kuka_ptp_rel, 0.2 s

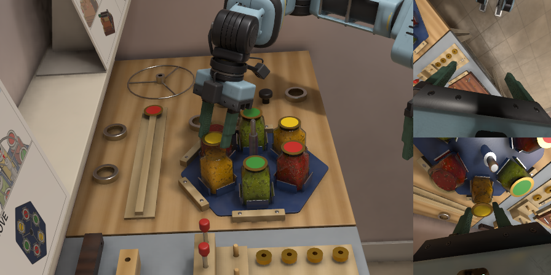R joints -29 95 65 110 88 -78 20, 481 -473 122, 34 2 -94, -10 99 -1, 46. L joints 143 7 -85 88 -66 98 -96, 431 -31 252, 0 0 -100, 0 100 0, 110. Torso joints 390. Base. Camera 1119 285 805, -52 -64 -57, -74 66 -6

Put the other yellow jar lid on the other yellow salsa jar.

R: PTP_REL {A1 -0.18, A2 0.11, A3 -0.52, A4 0.53, A5 -0.39, A6 0.64, A7 0.67}
R: GRIP(44.5)
L: PTP_REL {A1 -0.01, A2 0.10, A3 0.01, A4 0.08, A5 0.00, A6 -0.01, A7 -0.01}
